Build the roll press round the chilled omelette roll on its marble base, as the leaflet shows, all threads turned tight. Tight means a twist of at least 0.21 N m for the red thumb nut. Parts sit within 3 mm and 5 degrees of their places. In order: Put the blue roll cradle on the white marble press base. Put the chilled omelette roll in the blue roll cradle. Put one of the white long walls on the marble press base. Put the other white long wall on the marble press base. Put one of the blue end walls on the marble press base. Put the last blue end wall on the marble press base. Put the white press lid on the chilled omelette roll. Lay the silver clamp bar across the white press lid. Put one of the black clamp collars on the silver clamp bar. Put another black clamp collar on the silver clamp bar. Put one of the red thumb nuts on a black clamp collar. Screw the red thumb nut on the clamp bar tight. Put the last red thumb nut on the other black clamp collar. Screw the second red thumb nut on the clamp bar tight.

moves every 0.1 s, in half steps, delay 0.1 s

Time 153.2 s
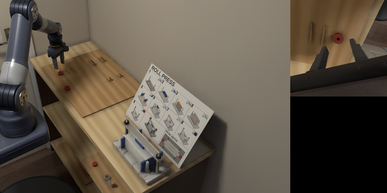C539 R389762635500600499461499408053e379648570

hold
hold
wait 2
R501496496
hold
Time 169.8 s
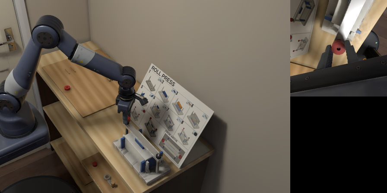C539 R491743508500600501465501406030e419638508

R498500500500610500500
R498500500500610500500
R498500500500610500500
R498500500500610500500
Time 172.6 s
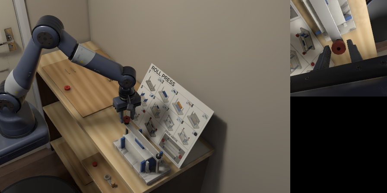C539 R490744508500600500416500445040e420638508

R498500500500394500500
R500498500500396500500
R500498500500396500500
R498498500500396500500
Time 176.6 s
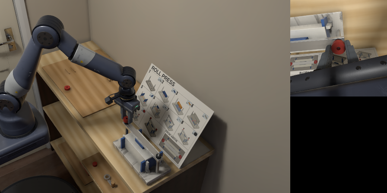C539 R491744508500600501435500576030e420638508

R498498498500578500500
R498498498500546500500
hold
hold
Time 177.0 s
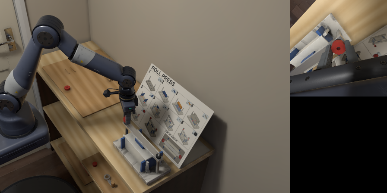C539 R491744508500600500476500597030e420638508

hold
R498498498502486500510
R498498498500466500500
R498500498500436500500
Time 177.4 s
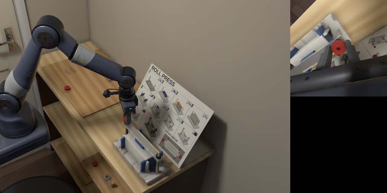C539 R491744508501600501469500595038e419638508

R498500500500410500500
R498500500500398500500
R500498500500398500500
R500498500500396500500
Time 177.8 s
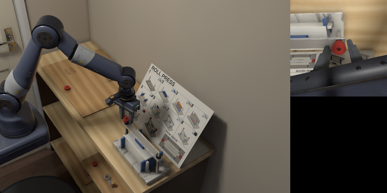C539 R490744508500600501417500555040e419638508

R498500500500398500500
R498500500500396500500
R498498500500396500500
R500498500500396500500
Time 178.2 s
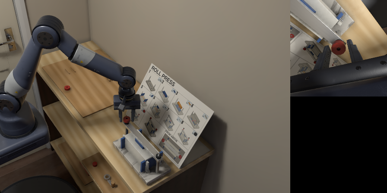C539 R490744508500600501402500480040e420638508

R500500500500398500500
R498500498500394500500
R498498498500398500500
R498498500500398500500
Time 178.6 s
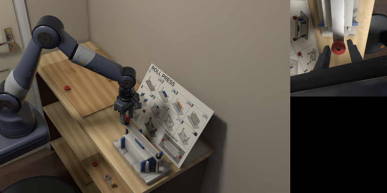C539 R490744508500600501445501417040e420638508

R500500500500398500500
R500500500500396500500
R500498500500396498500
R498498500500398498500
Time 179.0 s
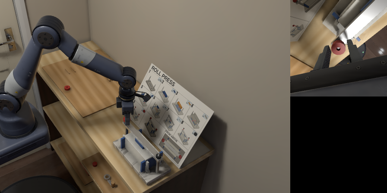C539 R491744508500600501519501402040e420638508

R498500498500396500500
R498500498500396500500
R498498500500398500500
R498498500500424500500
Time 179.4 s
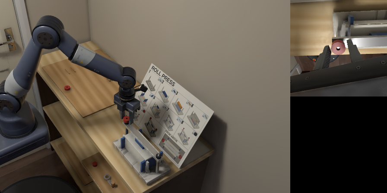C539 R490744508500600501582500443040e420638508

R500500500500452500500
R500500498500476500500
hold
R498498500
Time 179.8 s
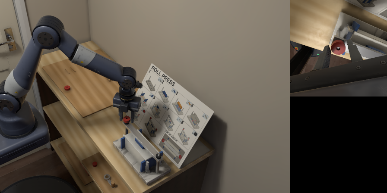C539 R490744508500600501596501472040e420638508

R498498500500502498460
hold
R498500500500500500500
hold
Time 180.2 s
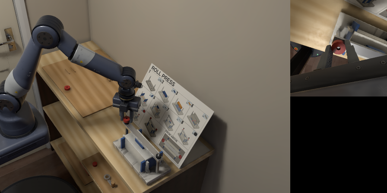C539 R490744508500600501596500472031e419638508

R500500500500506500500
R500500500500532500500
R500500500500562500500
R500500500500586500500
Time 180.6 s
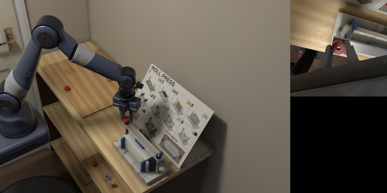C539 R490744508500600501590500457030e420638508

R500500500500602502500
R500500500500604502500
R500500500500604500500
R500500500502604500500
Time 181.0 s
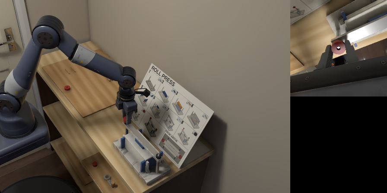C539 R490744508500600500536500407030e420638508

R500500500502606500500
R500500498500608500500
R500500498500606500500
R500500498500608500500
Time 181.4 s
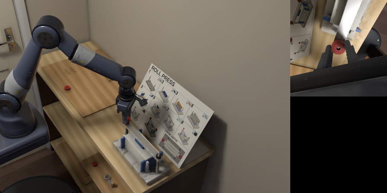C539 R490744508500600500459500409030e420638508

R500500498500608500500
R500500498500606500500
R500500498500608500500
R500500498500606500500
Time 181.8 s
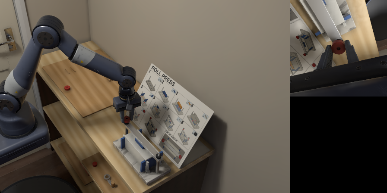C539 R490744508500600501406500467030e420638508

R500498498500606500500
R500498498500606500500
R500498498500604500500
R498498498500604500500
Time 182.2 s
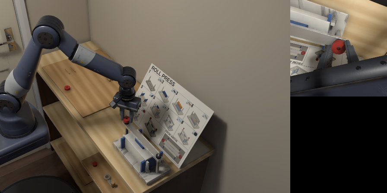C539 R491744508500600501411500545030e420638508

R498498498500604500500
R498498498500594500500
R498498498500580500500
R498498498500548500500
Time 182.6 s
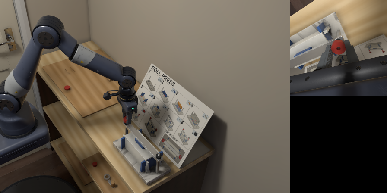C539 R491744508500600500464500593030e420638508

hold
hold
hold
R498498498500486500510
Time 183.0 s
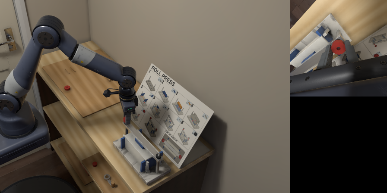C539 R491744508500600500476500597030e420638508

R498500498500466500500
R498500498500436500500
R498500500500410500500
R498498500500398500500
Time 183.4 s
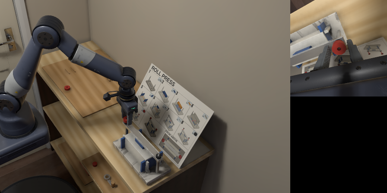C539 R490744508500600500444500583040e420638508

R500498500500396500500
R500498500502396500500
R498500500502394500500
R498500498500396500500
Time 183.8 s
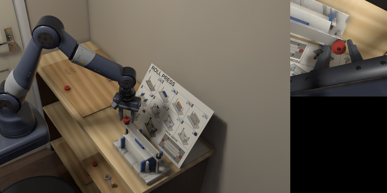C539 R490744508500600501402500520040e420638508

R500498498500396498500
R500498500500396498500
R498500500500398500500
R498500500500396500500
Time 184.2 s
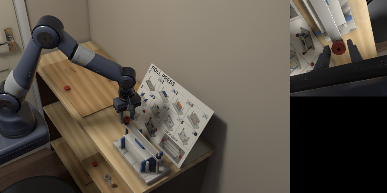C539 R490744508500600501417501445040e420638508

R498498500500396500500
R498498500500398500500
R500498500500396500500
R500500498500394498500
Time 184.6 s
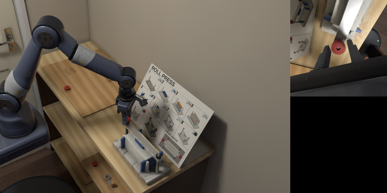C539 R490744508500600501480501402040e420638508

R498500498500398498500
R498498500500398500500
R498498500500396500500
R500500500500396500500
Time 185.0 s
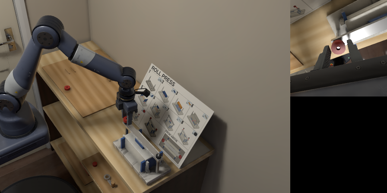C539 R490744508500600501556501417040e420638508

R500500498500402498500
R498500500500424498500
R498498500498454500500
R498498500498476500500
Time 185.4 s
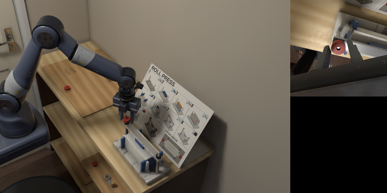C539 R490744508500600501594500466040e420638508

hold
hold
R500498500500502500460
hold
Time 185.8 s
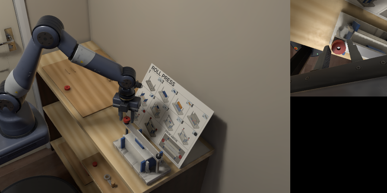C539 R490744508500600500596500472040e420638508

hold
hold
R498500498500504500500
R498500498502532500500
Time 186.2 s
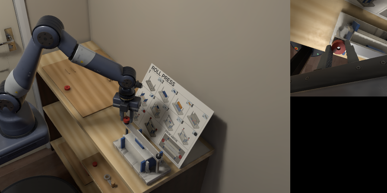C539 R490744508500600500596500471031e420638508

R498500498500564500500
R500500498500586500500
R500500498500600500500
R500500498500606500500
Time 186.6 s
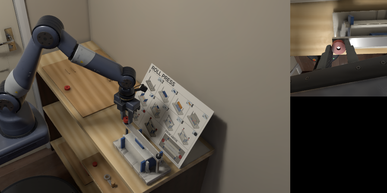C539 R490744508500600501570500428031e420638508

R500500498500606500500
R500500498500608500500
R500500498500606500500
R500500498500608500500
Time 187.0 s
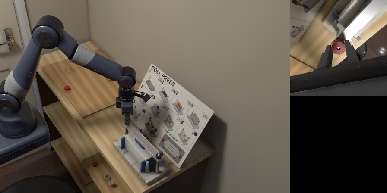C539 R490744508500600500497500400031e420638508

R500500498502608500500
R500500498502606500500
R500500498500606500500
R500500498500608500500
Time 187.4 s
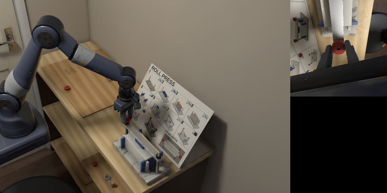C539 R490744508500600500426500433031e420638508

R500500498500606500500
R500500498500606500500
R500500498502608500500
R498500498502606500500
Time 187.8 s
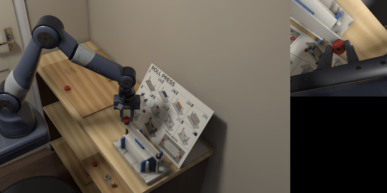C539 R490744508500600500400500506031e420638508

R498500498500608500500
R498500498500608502500
R498500498500606502500
R498500498500594502500
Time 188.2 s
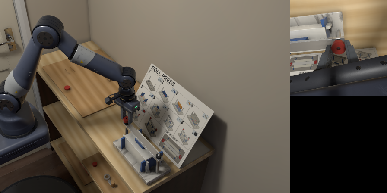C539 R490744508501600501435500576031e420638508

R498500498500578502500
R498500498500544502500
R498500498500514500500
hold
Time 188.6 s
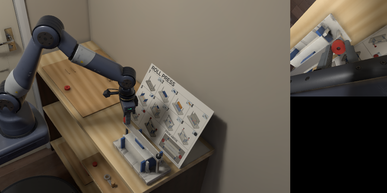C539 R490744508500600501476500597031e420638508

hold
R498500498500484500510
R498500498500464500500
R500500498500434500500
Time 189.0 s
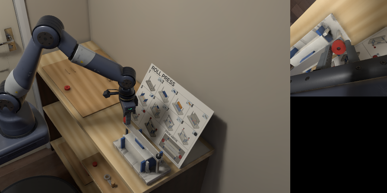C539 R490744508500600500469500595037e420638508

R500500500500408500500
R498498500500396500500
R498498500500392500500
R498498500500394500500
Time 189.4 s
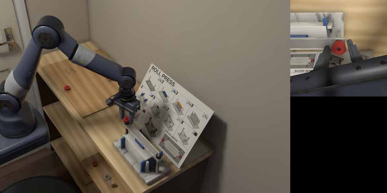C539 R490744508500600500416500554041e420638508

R500500500500392500500
R500500500500394500500
R500500500500392500500
R498498500502392500500
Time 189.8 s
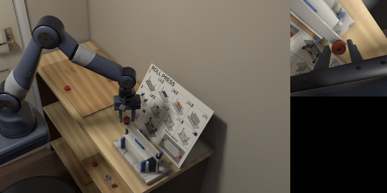C539 R491744508500600500403500477041e420638508

R498498500502392500500
R498498498500394500500
R498500498500394498500
R500500500500394498500
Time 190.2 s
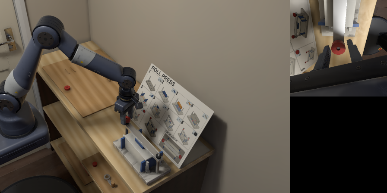C539 R490744508500600501450501414041e420638508

R500498500500394500500
R498498500500392500500
R498500498500392500500
R498500498500392500500
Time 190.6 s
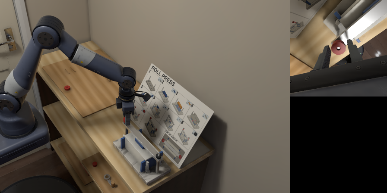C539 R490744508500600501528501404041e420638508

R500500500500394498500
R500498500500392498500
R498498500500394500500
R498498500500392500500
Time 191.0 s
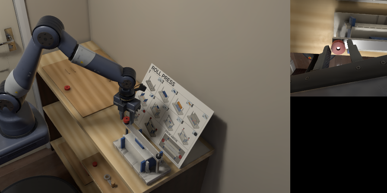C539 R490744508500600501588500453041e420638508

R498500500500398498500
R498500498500422498500
R500498498500450500500
R500498500500476500500
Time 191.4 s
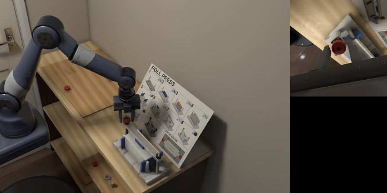C539 R490744508500600501598500517041e420638508

hold
hold
R498500498500500500460
hold
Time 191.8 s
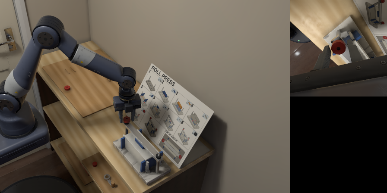C539 R490744508500600501597500524040e420638508

hold
hold
hold
hold
R498498500500530500500
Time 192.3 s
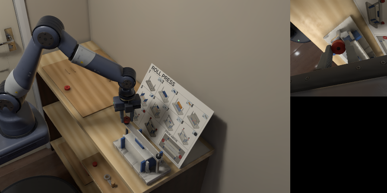C539 R490744508500600501597500524031e420638508

R498500500500562500500
R498500500500582500500
R498500500500592500500
R498500500500596502500
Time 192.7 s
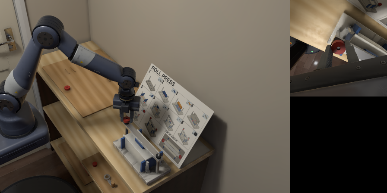C539 R490744508500600501597500478031e420638508

R500500500500598502500
R500498500500596502500
R500498500500596502500
R500498500500596500500
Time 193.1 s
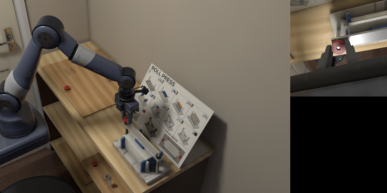C539 R490744508500600500557500418031e420638508

R500498500500596500500
R500498500500598500500
R500498498500596500500
R500498498500598500500
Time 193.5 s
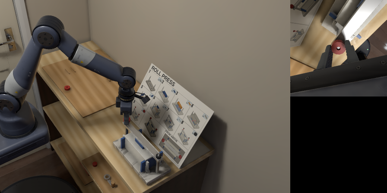C539 R490744508500600500488500401031e420638508

R500498498500594500500
R500498498500588500500
R500498498500574500500
R500498498500568500500
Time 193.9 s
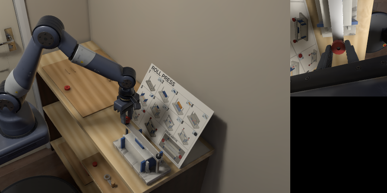C539 R490744508500600500429500430031e420638508

R500498498500568500500
R500498498500566500500
R500498498500564500500
R499498496500566500500
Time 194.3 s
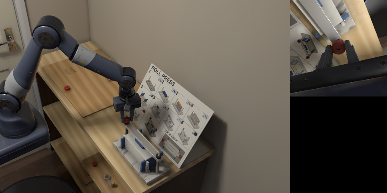C539 R490744508500600500404500473031e420638508

R499498496500566500500
R499498496500566500500
R499498496500566500500
R497498496500568500500
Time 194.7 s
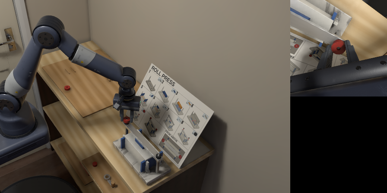C539 R490744508500600501402500522031e420638508

R497498496500566500500
R498498498500550500500
R500498500500480500500
hold
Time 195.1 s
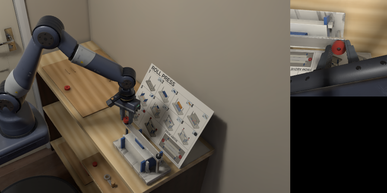C539 R490744508500600501416500554031e420638508

hold
hold
hold
R500498500500496500510
R500498500500498500509
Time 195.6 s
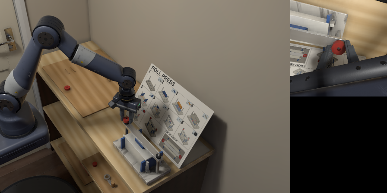C539 R490744508500600501409500542031e420638508

hold
R498500500
R496490503500498500500
R493470505500496500500
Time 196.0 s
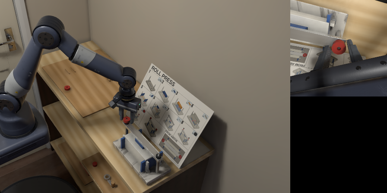C539 R491744508500600501409500542040e420638508

R482454515500490500500
R464450537500480500500
R447452556500472500500
R437452561500468500500
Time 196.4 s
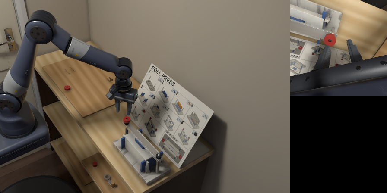C539 R485735514500600500405500531040e413634510

R438456563500466500500
R436464566500464500500
R433476570500464500513
R433490570500464502500
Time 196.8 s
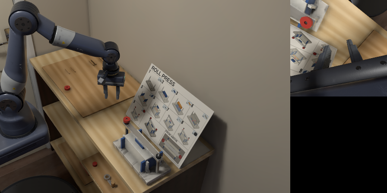C539 R471726528501600500400501506040e399628514

R432506568500464502500
R434520568502464502500
R433528570502464500500
R435534570500466500500
